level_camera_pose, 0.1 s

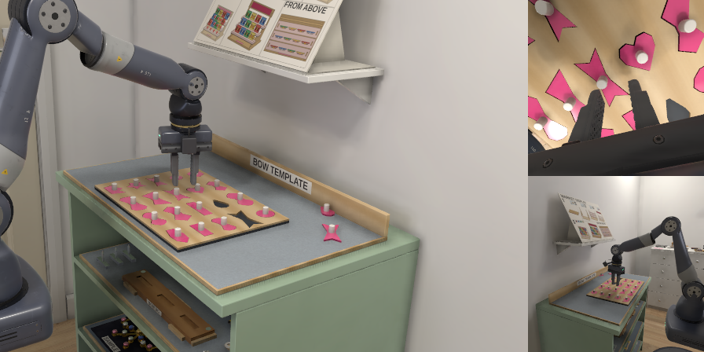R -154 508 1373, -2 100 5, 95 0 32, 30. Base. Camera 568, 2 34 94, 100 -5 0
R461627593498600505595500532030 B500500500

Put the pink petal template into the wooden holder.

R471626592498599511599500517030
